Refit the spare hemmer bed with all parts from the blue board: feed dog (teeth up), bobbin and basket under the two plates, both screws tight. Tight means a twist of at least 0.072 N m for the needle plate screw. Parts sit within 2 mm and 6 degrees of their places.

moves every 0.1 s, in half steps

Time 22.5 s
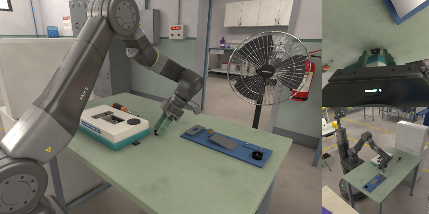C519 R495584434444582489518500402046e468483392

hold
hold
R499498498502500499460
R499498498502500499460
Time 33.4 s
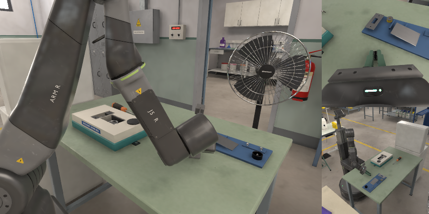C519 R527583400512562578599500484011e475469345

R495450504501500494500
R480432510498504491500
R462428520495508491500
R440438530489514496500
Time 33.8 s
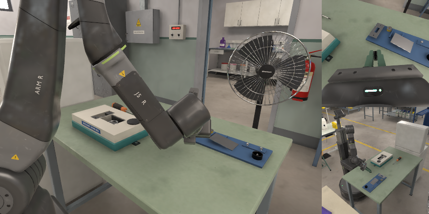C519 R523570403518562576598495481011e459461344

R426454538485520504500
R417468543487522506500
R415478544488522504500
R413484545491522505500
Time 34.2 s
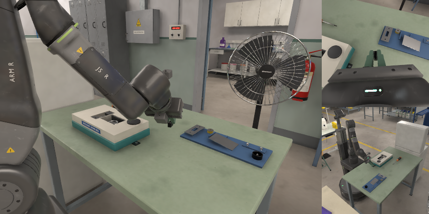C519 R505562412527570565594495466011e436455343

R412488547494520505500
R412488547497518502500
R412488547500518500500
R412486549504518499500
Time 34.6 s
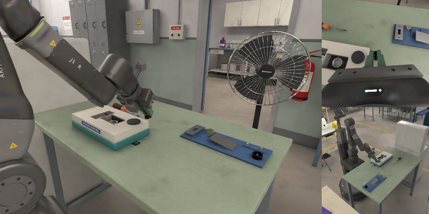C519 R486560422536573559588495453011e424454338

R410484551507516499500
R413486548510514500500
R419486546512514499500
R422486546514512499500
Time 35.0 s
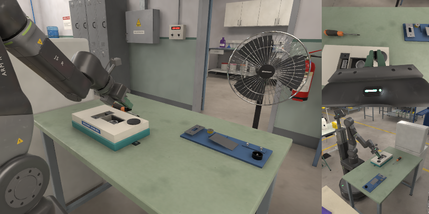C519 R468557433544569558581497442011e422454337

R420488548516512498500
R422494546516512498500
R425500544514512499500
R434512536510508500500
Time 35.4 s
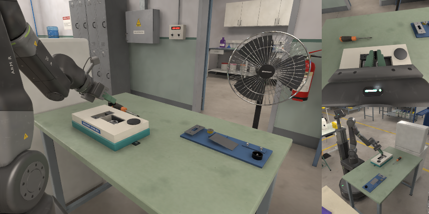C519 R450555443551561561575503434011e421455345

R445522531504502499500
R462532523499500498500
R477538513493498498500
R490534503493498498500
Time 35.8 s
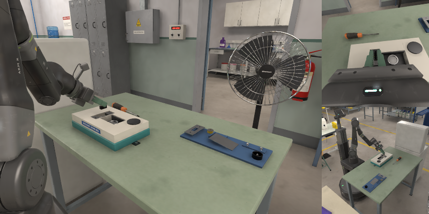C519 R441562448552560560575502433011e419456357

R497526500494500499500
R500516500
hold
hold
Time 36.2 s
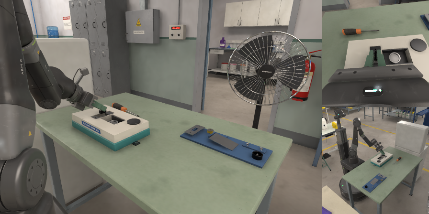C519 R441566449553562559575500433011e418457361

R500498497
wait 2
R502500499
R503498498
hold
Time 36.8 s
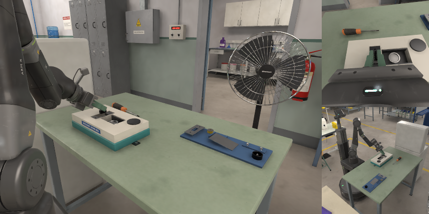C519 R441566448553562559575500433011e418457361

hold
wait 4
R498504501
R497508502
R498514501
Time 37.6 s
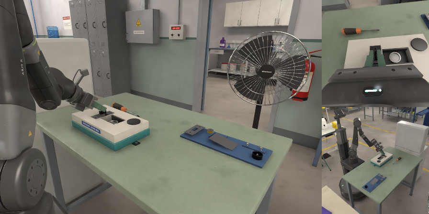C519 R440567449553562559575500433011e418457362

R500518497
R500522497
R499522498
R502514499
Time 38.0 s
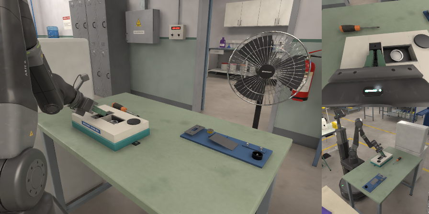C519 R440572449553562559575500433011e418459367

hold
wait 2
R500500500500500500510
R500500500500500500507
hold
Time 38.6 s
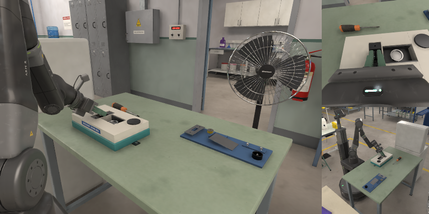C519 R440572449553562559575500433014e418459367

hold
hold
hold
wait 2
R503474498
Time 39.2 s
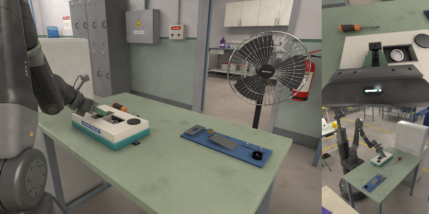C519 R440572449553562559575500433018e418459367

R511452494500500500531
R538452480500502500500
R570464470500506500500
R591480461502512499500
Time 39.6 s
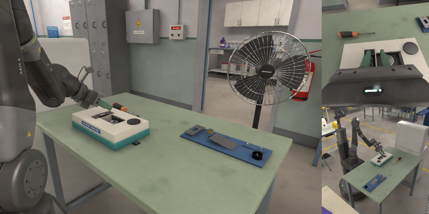C519 R449563445554562558573500432039e421456355

R599492458502516499500
R601500456502518499500
R601502453500520497500
R601504453500520497500
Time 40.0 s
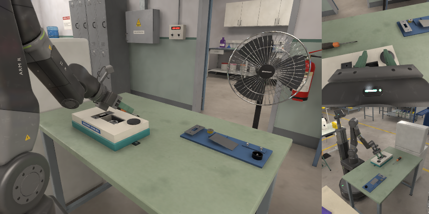C519 R468562437560561552565500424049e425455351

R601506456502520499500
R601506456502522499500
R598504456499522498500
R599504455499522498500
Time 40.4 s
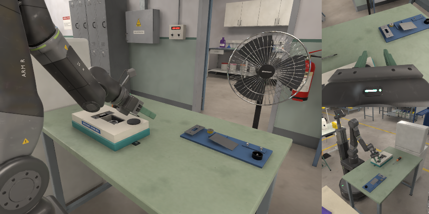C519 R492563426569560541551500414049e431456351

R599506455500520497500
R599506455500520497500
R598504453500522497500
R597504454502522499500
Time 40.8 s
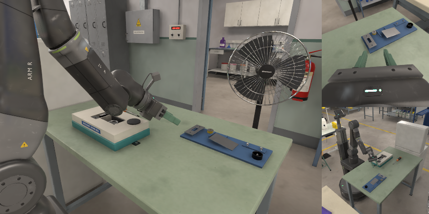C519 R514565416575559530537499407049e440457354

R598504456502520499500
R598504456500520497500
R597504454500522497500
R597504454500522497500
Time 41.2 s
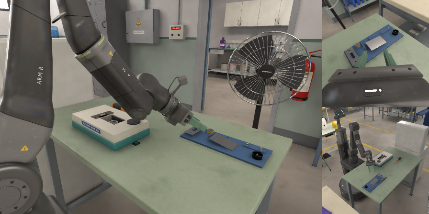C519 R536566406579558518522500403049e450460356

R597504454500520497500
R597506454500520497500
R593506457500520497500
R586508460502516499500
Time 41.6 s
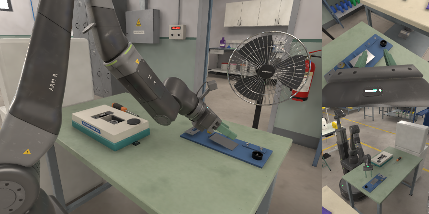C519 R555567397582557507509500400049e462465357

R580512465500512500500
R566516471499508498500
R551518480
R533520490
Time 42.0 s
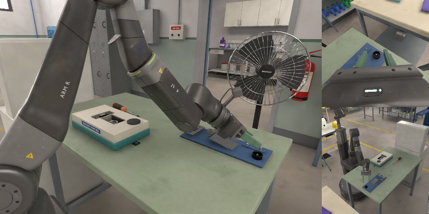C519 R573571389582557501501500400049e473470357

R518522496
R506514498
hold
R497498500
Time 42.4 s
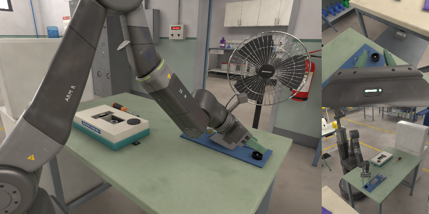C519 R575574389582557501501500400049e477472358

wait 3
R496496501
hold
hold
R497498500
hold
hold
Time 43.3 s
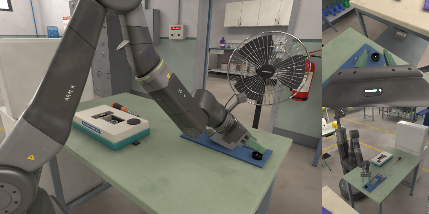C519 R575574389582557501501500400049e476472358

hold
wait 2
R503514500
R507528502
R508530501500502500500
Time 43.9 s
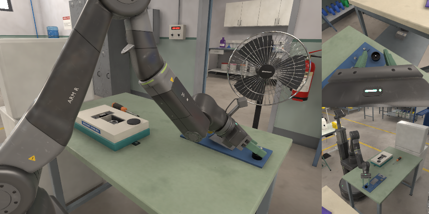C519 R576578389582557501501500400049e479474358

R506520501
R501512502
hold
hold
R499498498500500500460
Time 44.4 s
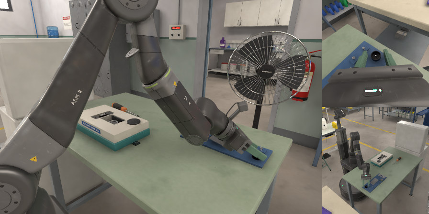C519 R577581390582557500500500400049e482476359

R499498498500500500460
R497498500500500500460
hold
R497496500502500499460
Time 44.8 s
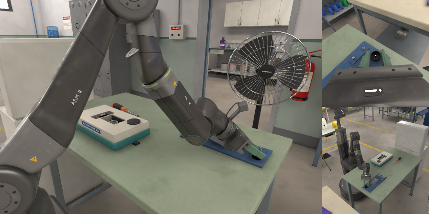C519 R577581390582557500500500400032e482476359

R499498498502500499490
R499498498500500500490
R497498500500500500490
hold
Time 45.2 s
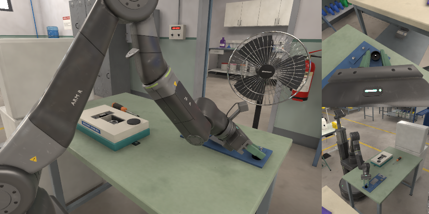C519 R577581390582557500500500400029e482476359

hold
hold
hold
R496474501
R487450503500498500500
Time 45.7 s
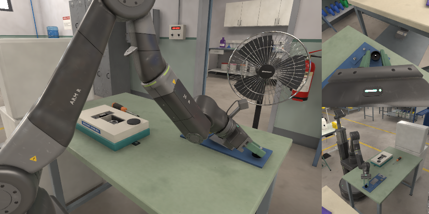C519 R577579390582557500500500400029e480475359

R459446512500496500500
R430456525500494500500
R410466535499488498500
R403476538499482498500
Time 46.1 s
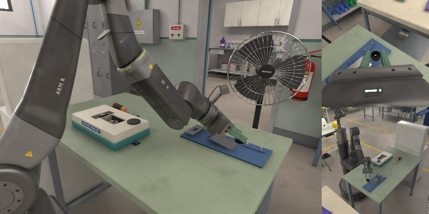C519 R561569396583556506508500400029e467467358

R400484538500480500500
R400488538501478502500
R400490538501476502500
R400492538500476500500
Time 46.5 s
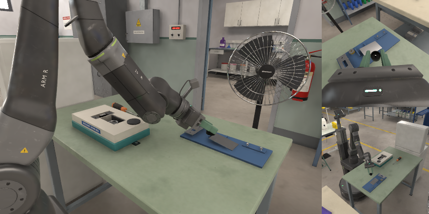C519 R540566404580556520524500403029e454461355

R399492539500478500500
R397492541500478500500
R399490539500476500500
R399490539501476502500
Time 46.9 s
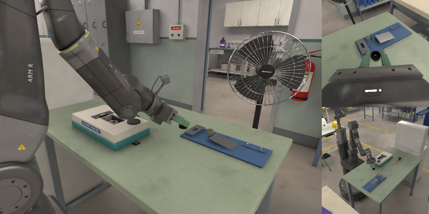C519 R520565412577556531538500407029e443458352

R399490539501476502500
R399492539500476500500
R399492539500478500500
R397490541501478502500
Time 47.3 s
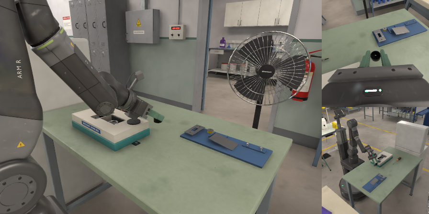C519 R495563421569556545554500416029e433456348

R397490541500476500500
R399490539500476500500
R399492539501476502500
R399492539501478502500
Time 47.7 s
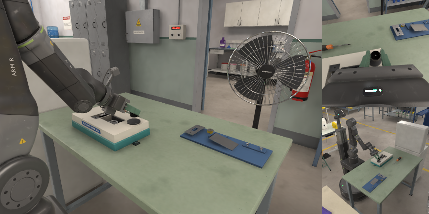C519 R473561430560556557568500427029e426455344

R406496536500482500500
R416500533500486500500
R431506526500492500500
R445512521500496500500
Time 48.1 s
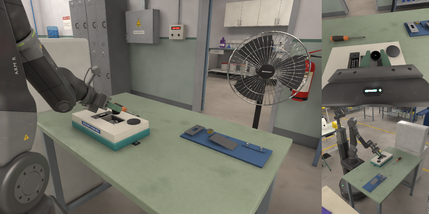C519 R456562436556556561574500433029e423455347

R466520512
R487524506
R497516502
hold
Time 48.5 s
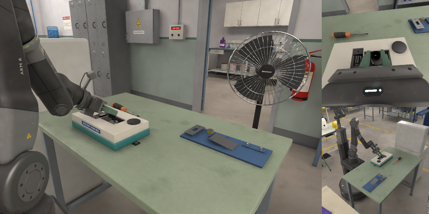C519 R453566438555556561574500433029e423456353

R500498497500498500500
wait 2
R500500500
hold
R503500500
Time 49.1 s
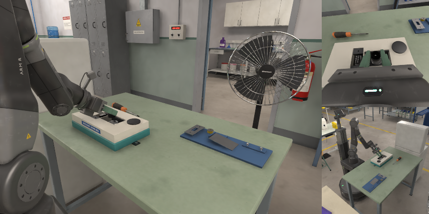C519 R453565437555556562575500434029e423456353

R504502499
hold
hold
hold
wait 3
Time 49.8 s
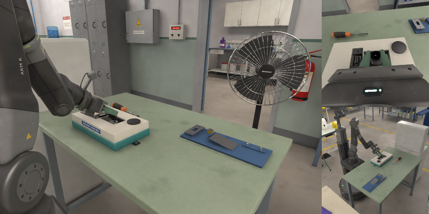C519 R453566437555556562575500434029e424456353

R500508500
R500518500
R502522499
R502522499
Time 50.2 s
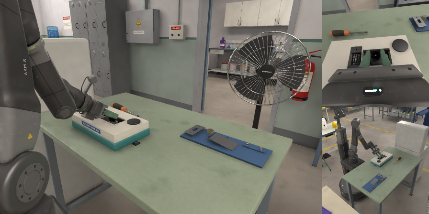C519 R453569437555556562575500434029e425457357

R500522500
R500522500
R500514500
R500506500500500503500
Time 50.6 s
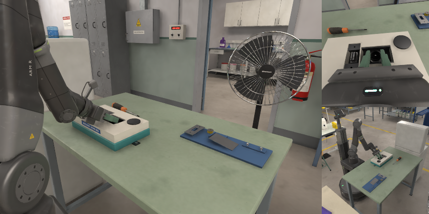C519 R453573438555556562575500434029e426458363

hold
R500500500500500500500
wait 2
R500500500500500500510
R500500500500500500508
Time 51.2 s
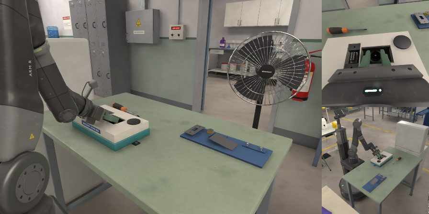C519 R453573438555557562575500434029e426458363

hold
hold
hold
hold
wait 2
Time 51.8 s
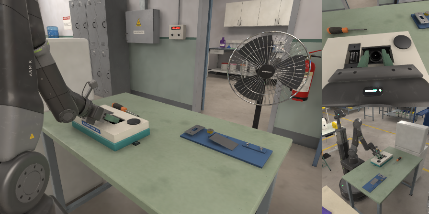C519 R453573438555557562575500434037e426458363

R502474499
R509450498500502500506
R540448499500510500500
R572460501500520500500
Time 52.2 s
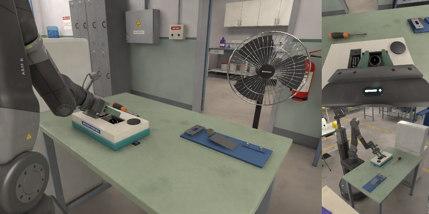C519 R457565438557557560573500431037e424456354

R587478500500528500500
R584490497500534500500
R582500497500536500500
R580504498502538499500
